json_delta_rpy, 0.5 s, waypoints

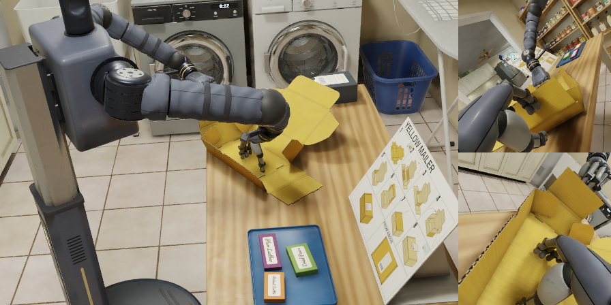R 497 -40 16, 0 1 -100, -8 100 1, 83, tips 15 -3 124, 21 96 125, 4 95 125, -12 97 121, -28 96 107. L 484 213 109, 8 -51 -85, -13 84 -52, 36, tips 15 -21 125, 24 -73 126, 6 -72 125, -10 -40 67, -22 -39 60. Base. Camera -311 -1394 1084, 39 74 -55, 86 -51 -7

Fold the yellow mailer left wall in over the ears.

{"right": {"position": {"x": 0.6, "y": -2.1, "z": -9.8}, "rotation": {"roll": -0.7, "pitch": 0.3, "yaw": -0.1}, "grip": 0.88, "thumb": {"thumb_x": 0.0, "thumb_y": 1.8, "thumb_z": 0.7}, "index": {"index_x": 0.0, "index_y": 0.2, "index_z": -0.1}, "middle": {"middle_x": -1.9, "middle_y": 4.0, "middle_z": 1.9}, "ring": {"ring_x": 0.0, "ring_y": -0.2, "ring_z": 0.0}, "little": {"little_x": 0.6, "little_y": 1.3, "little_z": -0.7}}, "left": {"position": {"x": 42.6, "y": 5.9, "z": 47.5}, "rotation": {"roll": 10.6, "pitch": 3.2, "yaw": 0.3}, "thumb": {"thumb_x": -0.1, "thumb_y": -0.2, "thumb_z": 0.0}, "index": {"index_x": 0.0, "index_y": -0.1, "index_z": 0.0}, "middle": {"middle_x": 0.7, "middle_y": -0.1, "middle_z": 0.0}, "ring": {"ring_x": 0.0, "ring_y": 0.0, "ring_z": 0.3}, "little": {"little_x": 0.4, "little_y": 0.0, "little_z": -0.7}}}
